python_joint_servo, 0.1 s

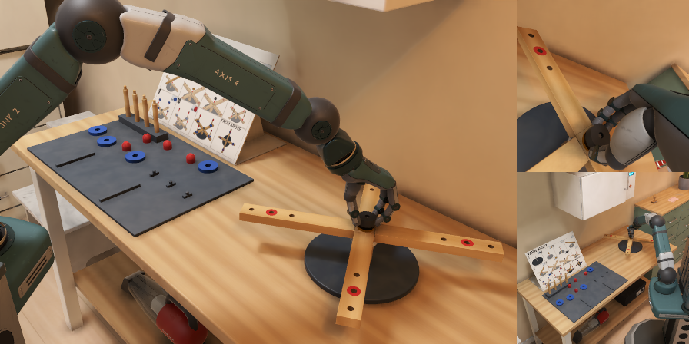R joints 75 39 83 21 2, 251 -653 112, 2 0 -100, 23 -97 0, 23, tips 9 27 124, 24 65 125, 6 66 125. Torso joints 474. Base. Camera -559 -531 655, 87 9 -49, 11 -99 1
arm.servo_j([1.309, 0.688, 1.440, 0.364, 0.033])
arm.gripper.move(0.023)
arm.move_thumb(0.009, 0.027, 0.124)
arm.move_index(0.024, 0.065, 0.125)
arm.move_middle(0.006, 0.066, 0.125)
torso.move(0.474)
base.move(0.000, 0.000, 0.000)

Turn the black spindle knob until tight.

arm.servo_j([1.326, 0.670, 1.493, 0.304, 0.312])
arm.gripper.move(0.008)
arm.move_thumb(0.020, 0.057, 0.113)
arm.move_index(0.022, 0.052, 0.120)
arm.move_middle(0.005, 0.051, 0.119)
